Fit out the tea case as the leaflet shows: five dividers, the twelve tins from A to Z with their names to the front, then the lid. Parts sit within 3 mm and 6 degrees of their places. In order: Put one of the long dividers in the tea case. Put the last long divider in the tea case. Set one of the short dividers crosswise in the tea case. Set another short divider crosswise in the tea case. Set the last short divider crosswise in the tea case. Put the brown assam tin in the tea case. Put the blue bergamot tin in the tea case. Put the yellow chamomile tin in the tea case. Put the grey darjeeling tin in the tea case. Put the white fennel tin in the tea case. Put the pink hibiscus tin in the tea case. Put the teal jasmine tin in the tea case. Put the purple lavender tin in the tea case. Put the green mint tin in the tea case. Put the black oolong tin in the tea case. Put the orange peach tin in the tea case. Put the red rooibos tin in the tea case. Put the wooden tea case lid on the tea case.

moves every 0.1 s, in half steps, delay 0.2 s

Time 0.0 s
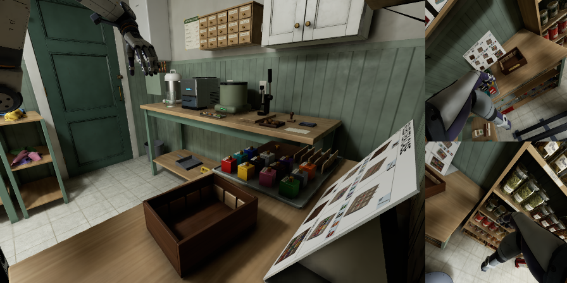C518 R370510309500600500571500430096t515488623i521606624m504606625r487607622l472604602e304462257 L433502440500600500429500570096t515512623i521394624m504394625r487393622l472396602e391441386

hold
B500502500
B500507498
B500514496
B500522495
B500529493
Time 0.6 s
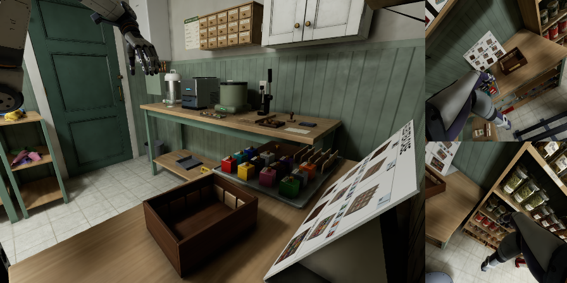C518 R371509310500600500571500430096t515488623i521606624m504606625r487607622l472604602e305462259 L435501440500600500429500570096t515512623i521394624m504394625r487393622l472396602e393441387

B500536491
B499542490
B499547489
B499553487
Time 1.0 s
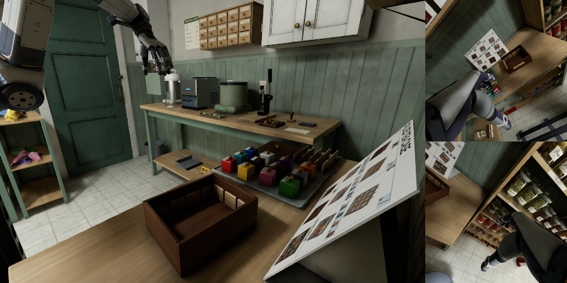C518 R380510319500600500569500428096t515488623i521606624m504606625r487607622l472604602e313462270 L447502448500600500431500572096t515512623i521394624m504394625r487393622l472396602e403441395

B497558485
B497561485
B497564484
B495567484
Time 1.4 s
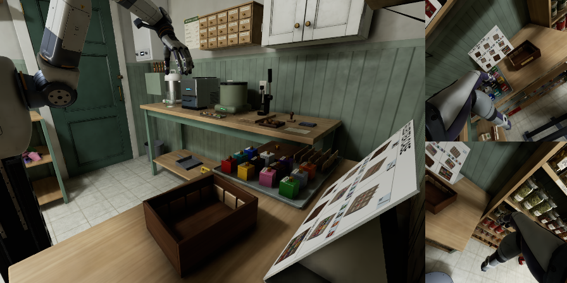C518 R395509333500600500566500425096t515488623i521606624m504606625r487607622l472604602e326462287 L467502459500600500434500575096t515512623i521394624m504394625r487393622l472396602e421441409

B494571483
B493571482
B492572482
B491571482
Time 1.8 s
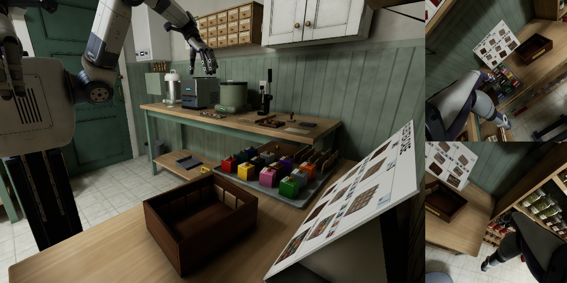C518 R412510351500600500562500422096t515488623i521606624m504606625r487607622l472604602e341462308 L491502473500600500438500578096t515512623i521394624m504394625r487393622l472396602e443441425

B490571482
B490568483
B489566484
B488563484
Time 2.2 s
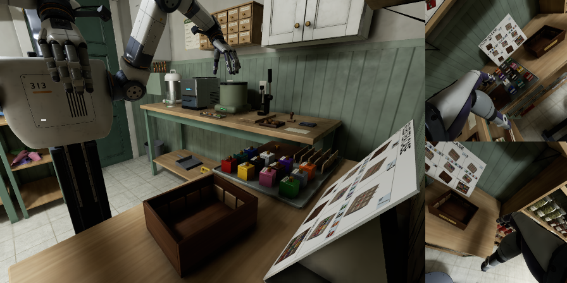C518 R430509370500600500558500419096t515488623i521606624m504606625r487607622l472604602e357462331 L516502488500600500442500581096t515512623i521394624m504394625r487393622l472396602e465441442

B489559484
B489555486
B489550487
B490546488
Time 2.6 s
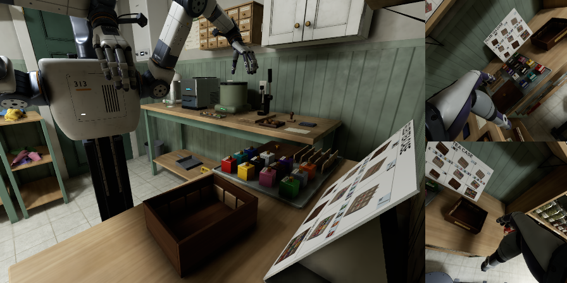C518 R446509386500600500554500416096t515488623i521606624m504606625r487607622l472604602e370462350 L536502500500600500446500584096t515512623i521394624m504394625r487393622l472396602e483441456

B490540489
B491534491
B494527493
B495521495
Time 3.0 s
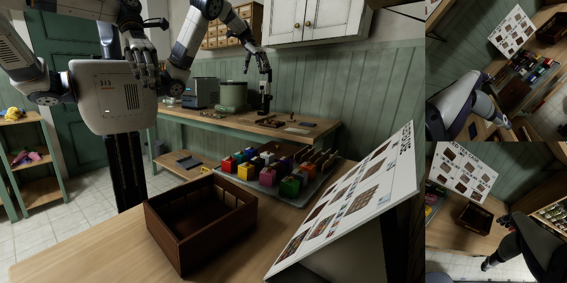C518 R456509397500600500551500414096t515488623i521606624m504606625r487607622l472604602e379462364 L551502508500600500449500586096t515512623i521394624m504394625r487393622l472396602e496441466

B496514497
B498507498
hold
hold
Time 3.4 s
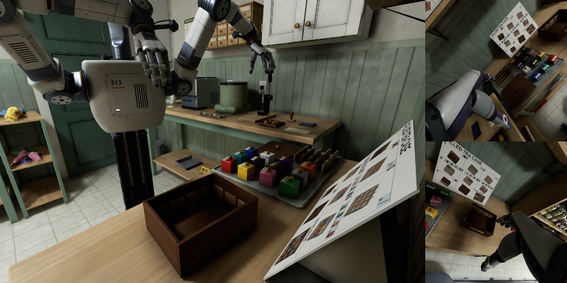C518 R460510401500600500550500414096t515488623i521606624m504606625r487607622l472604602e383462369 L556502511500600500450500586096t515512623i521394624m504394625r487393622l472396602e501441470

hold
hold
hold
hold
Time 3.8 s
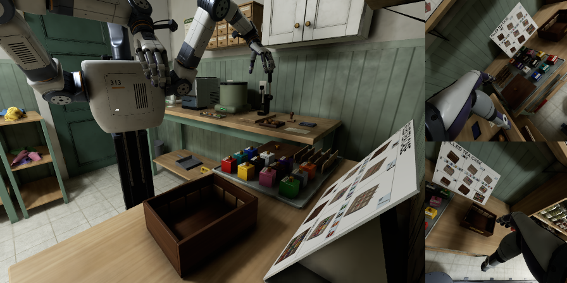C518 R460510401500600500550500414096t515488623i521606624m504606625r487607622l472604602e383462369 L555502510500600500450500586096t515512623i521394624m504394625r487393622l472396602e500441470

hold
hold
hold
hold
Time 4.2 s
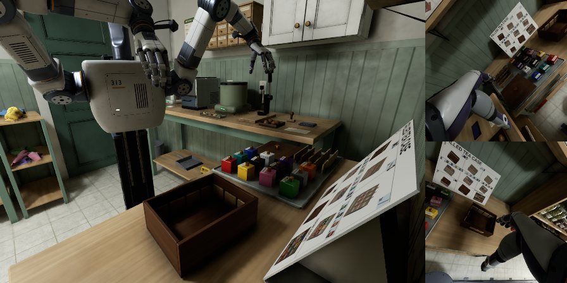C518 R460509401500600500550500414096t515488623i521606624m504606625r487607622l472604602e383462369 L555502511500600500450500586096t515512623i521394624m504394625r487393622l472396602e500441470

L500502503501500501500
L502502504504498501500
L502502507507498501500
L503504508509498503500
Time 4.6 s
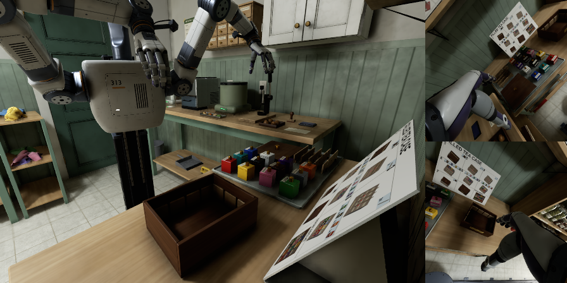C518 R460509401500600500550500414096t515488623i521606624m504606625r487607622l472604602e383462369 L555502511499600501449499586096t515512623i521394624m504394625r487393622l472396602e501442469

L503504511510498504500e515514487
L503506514511496505500e519518483
L503506517514496505500e519518483
L505506518517496505500e521520481
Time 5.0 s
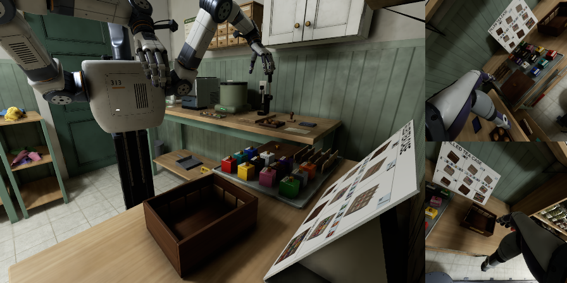C518 R460510401500600500550500414096t515488623i521606624m504606625r487607622l472604602e383463369 L556503514497600508448492585096t515512623i521394624m504394625r487393622l472396602e503444467

L505504521520494505500e524524478
L505504524521494507500e525528477
L505504527523494508500e526530475
L506504528526494508500e529534475
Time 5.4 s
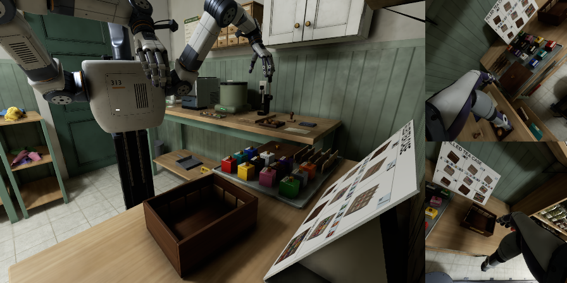C518 R460509401500600500550500414096t515488623i521606624m504606625r487607622l472604602e383462369 L557504518493598520445479581096t515512623i521394624m504394625r487393622l472396602e508449463

L506500528528494508500e529538472
L505498530530494509500e529542472
L504494531533492509500e532546472
L505492532537492510500e533552471
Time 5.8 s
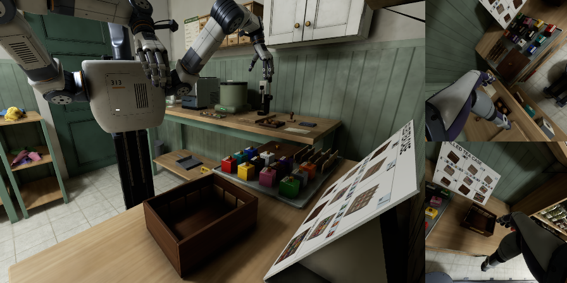C518 R460510401500600500550500414096t515488623i521606624m504606625r487607622l472604602e383462369 L557504525486591538444461573096t515512623i521394624m504394625r487393622l472396602e514456458

L506488531538494512500e532556472
L506484531540494513500e535562475
L505478530541492512500e533564477
L505474527544492512500e532568478
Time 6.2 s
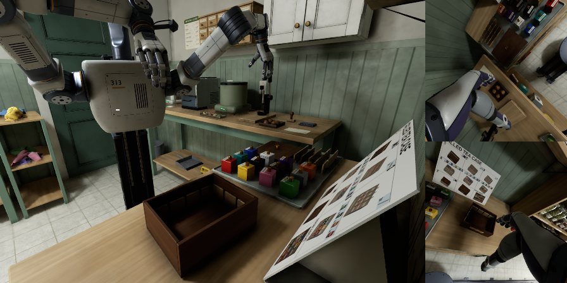C518 R460510401500600500550500414096t515488623i521606624m504606625r487607622l472604602e383462369 L558501532477577559444440557096t515512623i521394624m504394625r487393622l472396602e520467453

L508470524546494513500e532574481
L509466520547494514500e531578485
L512460514550494514500e531582488
L514456508553494514500e528586491
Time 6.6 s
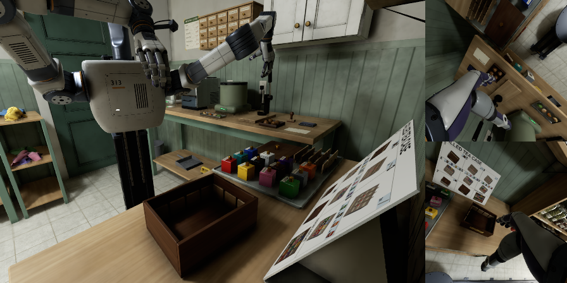C518 R460509401500600500550500414096t515488623i521606624m504606625r487607622l472604602e383462369 L559494538468553578448421532096t515512623i521394624m504394625r487393622l472396602e527481449

L517452500554496516500e527586498
L518450492556496517500e524592504
L522448482558496517500e518598504
L526450472560498518500e519598512
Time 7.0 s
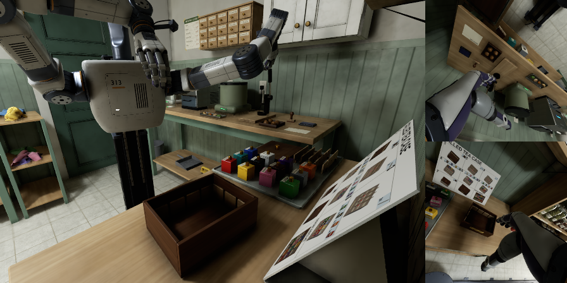C518 R460510401500600500550500414096t515488623i521606624m504606625r487607622l472604602e383463369 L562483539461517590457410498096t515512623i521394624m504394625r487393622l472396602e532499448

L530452462561498520500e515594517
L534456452561498520500e510596524
L538460440566498521500e506598528
L542468430566500521500e504598537
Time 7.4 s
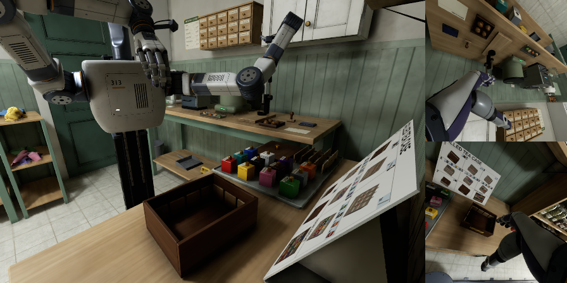C518 R460509401500600500550500414096t515488623i521606624m504606625r487607622l472604602e383462369 L568471531460473588469414459096t515512623i521394624m504394625r487393622l472396602e535518451

L548476418567500522500e500596544
L550488410568500524500e497592552
L553504401570502525500e493590554
L555520395570502525500e490584562
